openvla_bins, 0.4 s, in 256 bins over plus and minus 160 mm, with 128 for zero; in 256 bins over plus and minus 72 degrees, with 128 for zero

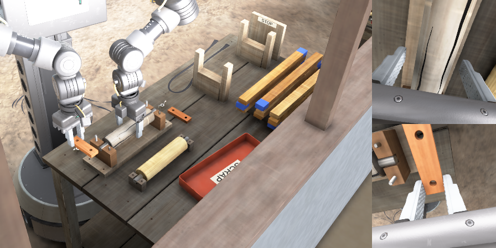R -335 46 1447, -6 74 67, -63 49 -60, 28. L -190 12 1589, -6 74 68, 77 46 -44, 80. Base. Camera 1164, 6 -74 -67

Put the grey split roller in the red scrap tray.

128 128 128 128 128 128 0 128 130 130 128 128 128 92 128 128 128
